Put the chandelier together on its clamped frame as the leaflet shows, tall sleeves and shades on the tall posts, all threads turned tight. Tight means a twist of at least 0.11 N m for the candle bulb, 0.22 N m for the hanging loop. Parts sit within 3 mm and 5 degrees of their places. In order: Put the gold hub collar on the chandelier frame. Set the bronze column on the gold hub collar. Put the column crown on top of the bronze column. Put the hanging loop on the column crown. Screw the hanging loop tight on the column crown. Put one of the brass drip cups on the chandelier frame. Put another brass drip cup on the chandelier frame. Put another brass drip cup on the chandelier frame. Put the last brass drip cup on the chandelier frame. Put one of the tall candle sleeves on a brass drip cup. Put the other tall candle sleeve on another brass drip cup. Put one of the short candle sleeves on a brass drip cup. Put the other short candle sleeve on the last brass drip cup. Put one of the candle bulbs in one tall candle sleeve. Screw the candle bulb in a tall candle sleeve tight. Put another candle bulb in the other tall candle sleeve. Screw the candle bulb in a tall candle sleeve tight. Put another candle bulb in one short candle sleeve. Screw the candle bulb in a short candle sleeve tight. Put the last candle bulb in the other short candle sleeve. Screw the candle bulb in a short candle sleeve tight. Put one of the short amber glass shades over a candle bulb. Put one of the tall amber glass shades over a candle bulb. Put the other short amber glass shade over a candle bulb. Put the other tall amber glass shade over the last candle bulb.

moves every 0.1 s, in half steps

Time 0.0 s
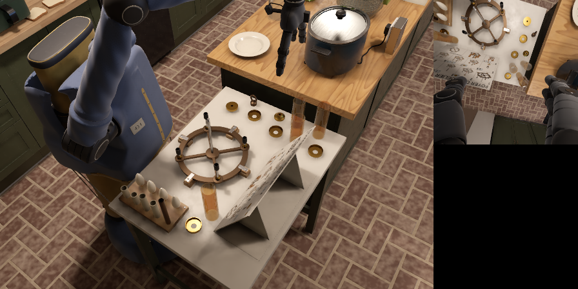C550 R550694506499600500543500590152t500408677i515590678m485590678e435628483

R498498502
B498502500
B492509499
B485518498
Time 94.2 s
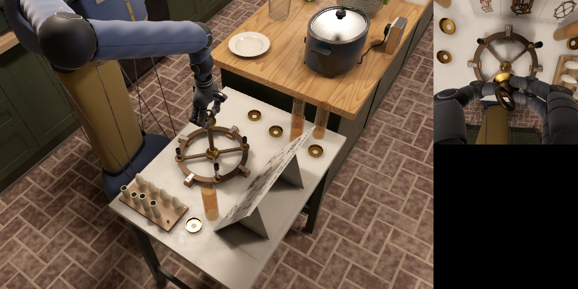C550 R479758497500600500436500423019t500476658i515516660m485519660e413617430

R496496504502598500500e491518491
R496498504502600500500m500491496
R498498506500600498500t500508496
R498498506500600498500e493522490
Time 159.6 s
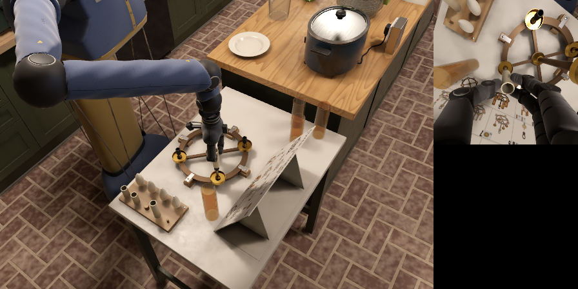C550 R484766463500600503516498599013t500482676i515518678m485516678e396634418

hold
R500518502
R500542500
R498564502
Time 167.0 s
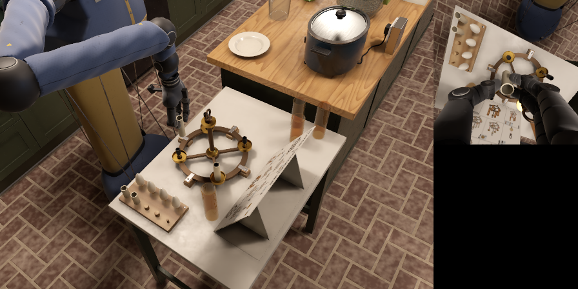C550 R455746490500600500526500597013t500481676i515516678m485517678e384631415

R554486626502502500500e628488545
R553492622e622494549
R549498619e616498553
R544506611e609500558
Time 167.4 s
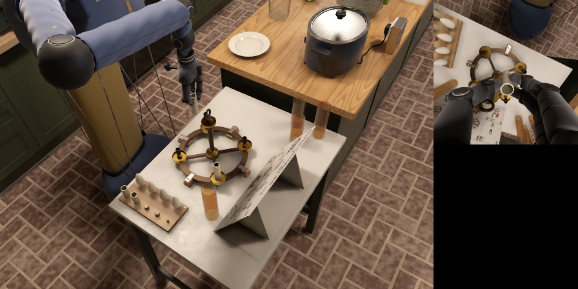C550 R466744515500600500527500596013t500481676i515516678m485517678e413628427

R537516591e591486557
R527526566e568466553
R515536537e539466533
R503542512e513496509
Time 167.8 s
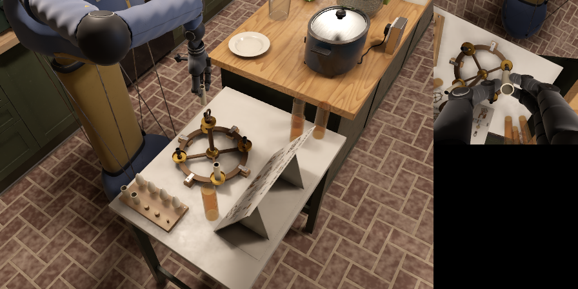C550 R472749529500600500527500596013t500481676i515516678m485517678e431622440

R498534500e500516496
R498520498
R500508502
hold
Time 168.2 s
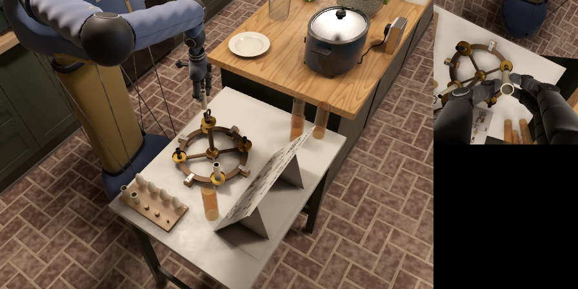C550 R472755530500600501527499596013t500481676i515516678m485517678e432625440

hold
hold
hold
hold
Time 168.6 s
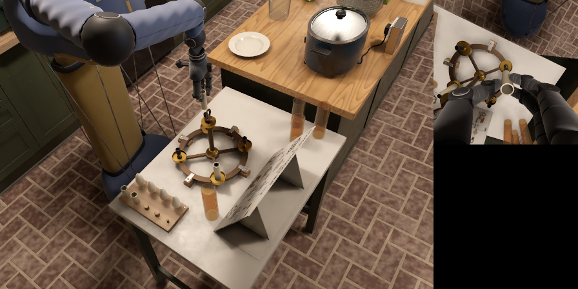C550 R472756530500600501526499596013t500481676i515516678m485517678e432625440

hold
R500514502500502498500
R500530502502502498500
R500540502
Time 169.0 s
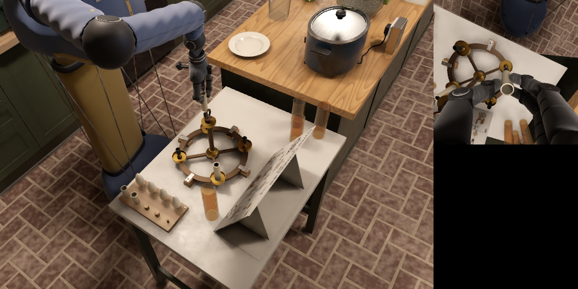C550 R473759530501600502527498596013t500481676i515516678m485517678e432628439

R498538502
R498528504
R498516504
hold
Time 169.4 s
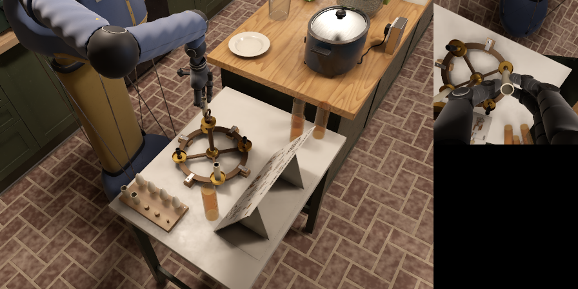C550 R473765530501600502527498596013t500481676i515516678m485517678e433633439

hold
hold
R500520504498500498500e504512500
R500544504e510530503
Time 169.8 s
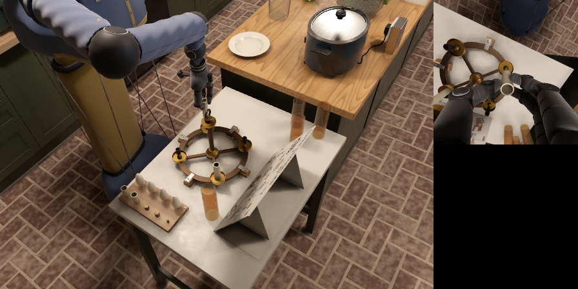C550 R473767530502600502527498596013t500481676i515516678m485517678e434634439

R498564504e515546507
R498570502m500491497e508558501
R498564502e506556502
R498550502
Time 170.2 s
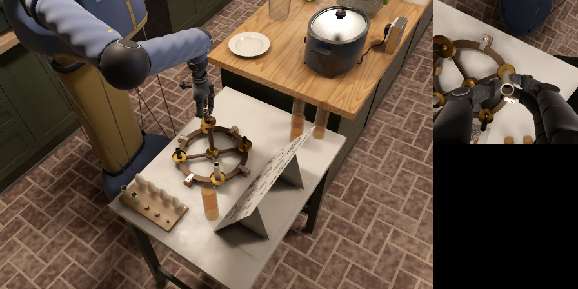C550 R473781530501600501527499596013t500481676i515516678m485517678e437644441

R498532502
R500516502
R500506504
hold
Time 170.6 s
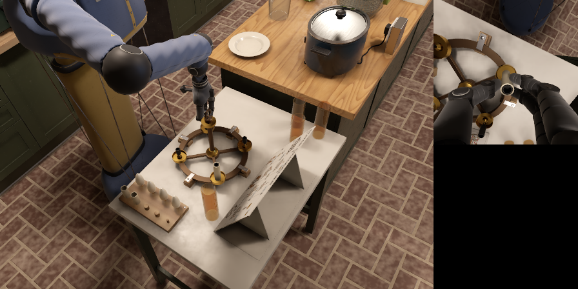C550 R473786530502600501527498596013t500481676i515516678m485517678e437648441

hold
R498500502
Rt500508498i500494499m500493498
R498498502t500503499i500498499m500498499
R498496502t500499500i500501500m500501500
R500494504t500498500i500502500m500502500
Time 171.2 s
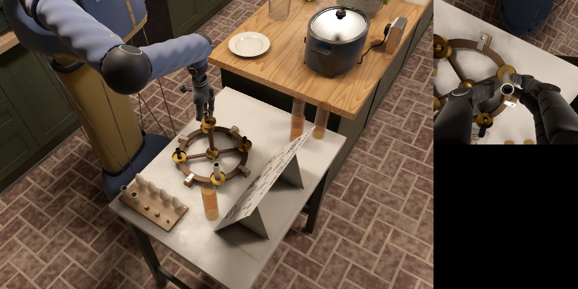C550 R473786530502600501527498596015t500480676i515517678m485518678e437648441

R500490504t500497500i500503500m500503500
R498474504t500497500i500503500m500503500
R498454502
R496432498498498500500i500504500m500502500e485448491
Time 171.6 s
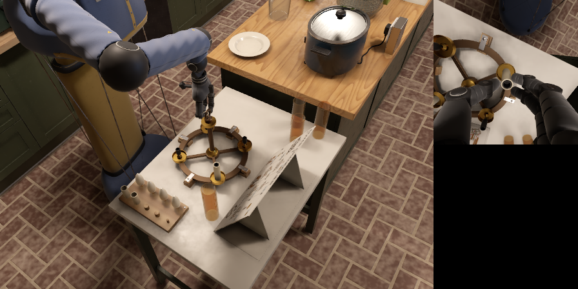C550 R473781530502600501527498596022t500476676i515521678m485522678e436645440

R487422491t500499500m500502500e477438488
R466428470500494502500t500499500m500502500e447444468
R442442444500490502500
R422460422500490502500t500499500
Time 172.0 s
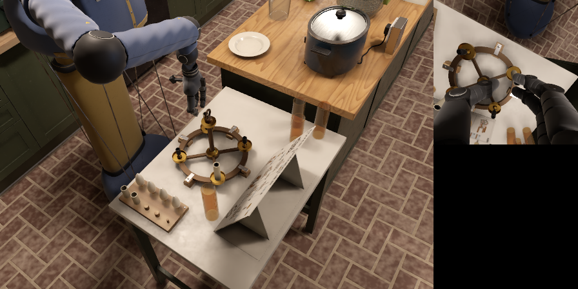C550 R466767523502600501523499597026t500475676i515524678m485524678e426633434

R415474414498490502500e378484431
R413486414498488502500e371492433
R413492414498486502500e361498438
R413498416498486502500e353508443
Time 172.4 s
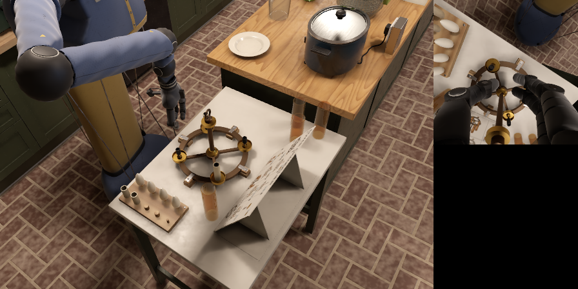C550 R446763502501600501513499599026t500475676i515524678m485524678e398630420

R413502414498488502500e346514449
R413504414498488502500e340518458
R413510414498486502500e335526466
R415514416498486500500e334530478
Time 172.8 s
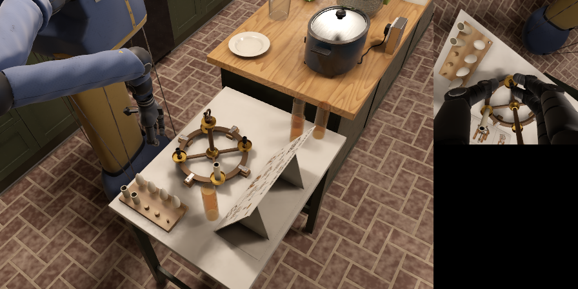C550 R428765483501600501503499600026t500475676i515524678m485524678e365634411

R418516418498488500500e335532488
R416520418498488502500e337538498
R418524418498488502500e340538508
R420532418496488500500e347546518
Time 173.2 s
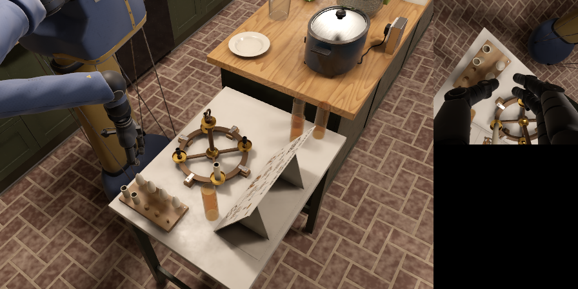C550 R412769467501600501495499600026t500475676i515524678m485524678e331641410

R420538422496490500500e355546525
R431546433498492502500e382548525
R448550448498492502500e411544523
R467550466498494500500
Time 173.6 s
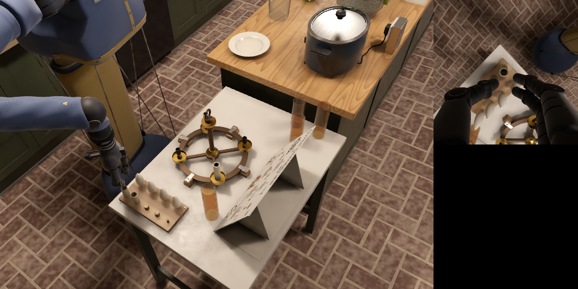C550 R397781452500600501488499599026t500475676i515524678m485524678e307651415

R485542485496496500500e479522508
R496530498e496518502
R498518502498500500500e496514502
R500506502
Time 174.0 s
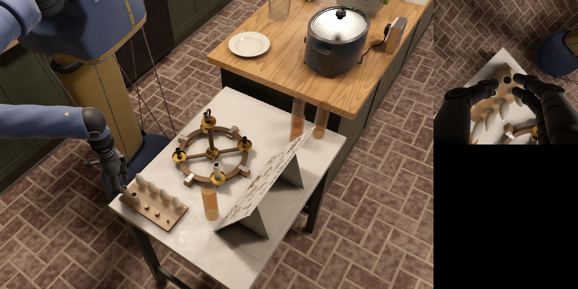C550 R396787450500600500487500599026t500475676i515524678m485524678e305654415

hold
hold
R500516504
R502534504
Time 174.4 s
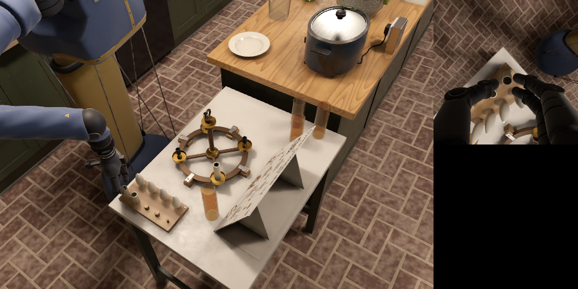C550 R396788450500600500487500599026t500475676i515524678m485524678e306655415

R502542504
R502536502500500500500
R498524504
R498512504
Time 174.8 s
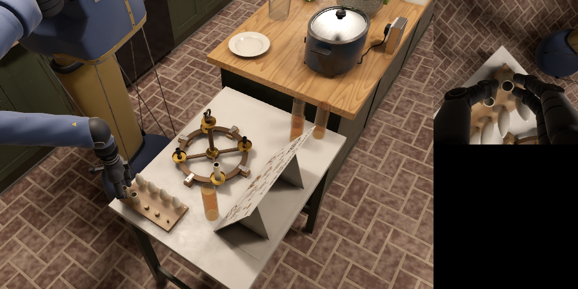C550 R396796450500600500487500599026t500475676i515524678m485524678e310657414

hold
R498500502
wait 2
Rt500503500i500496500m500496500
Rt500504500i500495500m500495500
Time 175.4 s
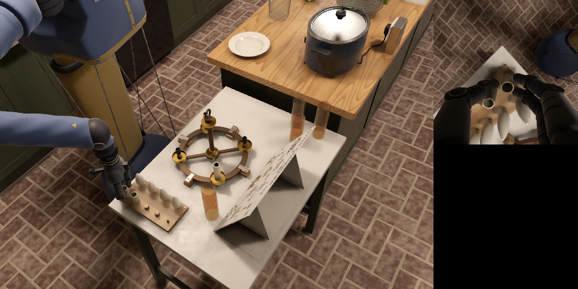C550 R396797450500600500487500599025t500475676i515523678m485523678e310657414

Rt500504500i500495500
Rt500504500i500495500m500495500
Rt500504500i500495500m500495500
Rt500499500i500499500m500499500
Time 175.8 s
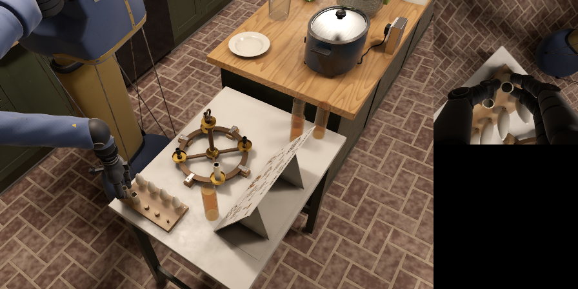C550 R396797451500600500487500599016t500479677i515518679m485518678e310657414

Rt500503499i500497499m500498499
Rt500508496i500494497m500495497
R500494502t500512496i500492497m500492497
R500476502t500511496i500492497
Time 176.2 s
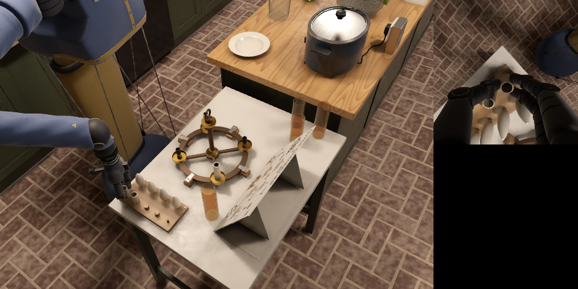C550 R396797450500600500487500599014t500480676i515517678m485517677e310657414

R500454504
R500428506m500492497
R509410513
R532404530e516480493
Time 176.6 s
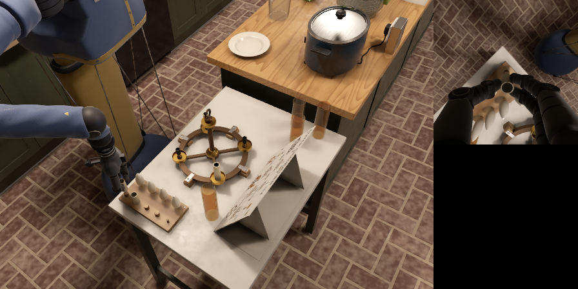C550 R397784451501600500487500599013t500481676i515517678m485517677e305655416

R558410550e561476479
R577424564502500502500e599472477
R586438574e618470475
R590450577e633468478
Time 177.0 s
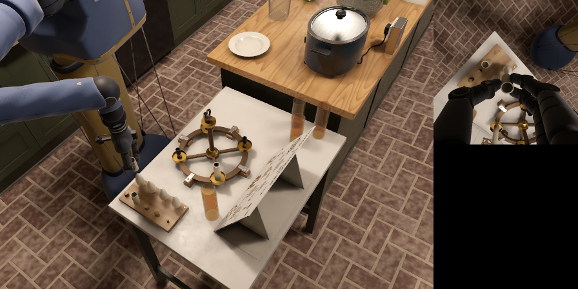C550 R412768463501600501487499599013t500481676i515517678m485517677e324649411

R588458580e639472486
R590464581e640474492
R592474581502500500500e641480501
R588486578e629486506
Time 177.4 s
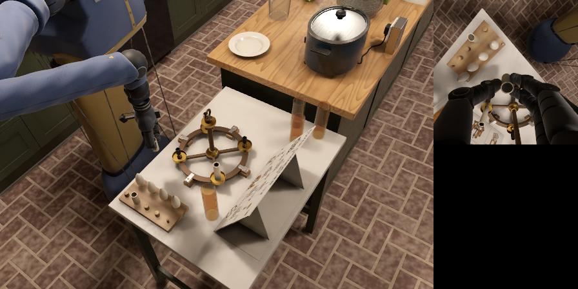C550 R431761479500600501487499599013t500481676i515517678m485517677e356643409

R581496570e615494511
R560514556502500500500e589508513
R539530539e559516510
R519540519
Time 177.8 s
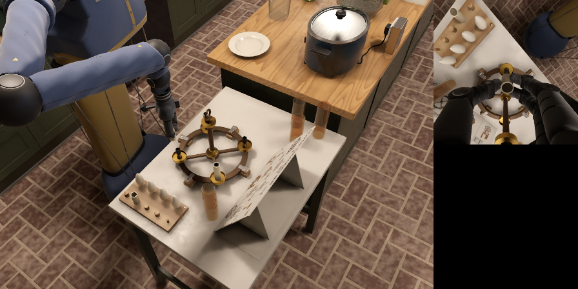C550 R443763490499600502487498599013t500481676i515517678m485517677e379643413

R505542508
R498530502
R498516502
hold
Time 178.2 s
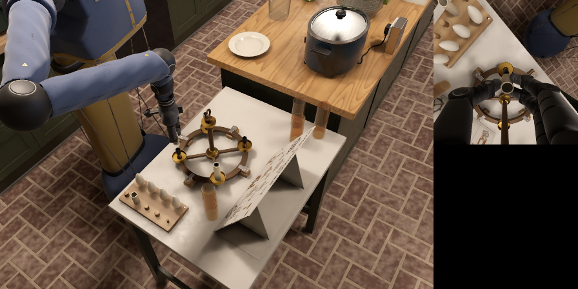C550 R445771491500600502487498599013t500481676i515517678m485517677e381647413

hold
hold
R498498502
hold
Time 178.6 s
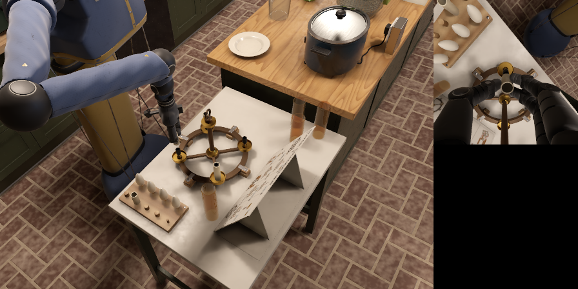C550 R445771491500600502487498599013t500481676i515517678m485517677e381647413

hold
R500514502
R500532502
R498542502
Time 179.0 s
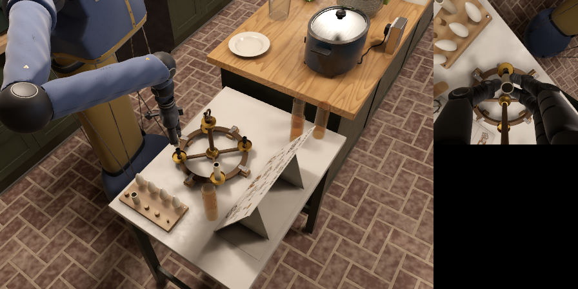C550 R445775491500600502487498599013t500481676i515517678m485517677e381650413

R498538500
R498528502
R500514502
R498504504
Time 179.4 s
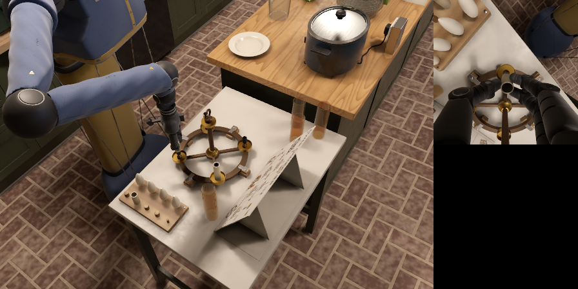C550 R445781491500600502487498599013t500481676i515517678m485517677e382654413

R498500502
hold
hold
R498518504e502506502
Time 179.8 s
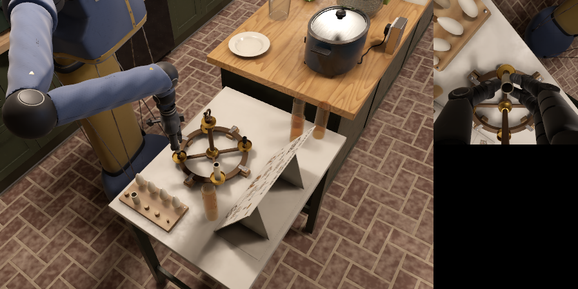C550 R445782491500600502487498599013t500481676i515517678m485517677e382654413

R498540504
R500550504498500500500
R500544502
R500530502
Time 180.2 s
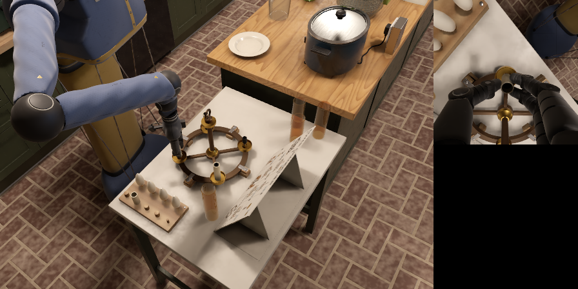C550 R445791491499600502487498599013t500481676i515517678m485517677e385659414

R498516502
R498504504
R498500504500500500500
hold
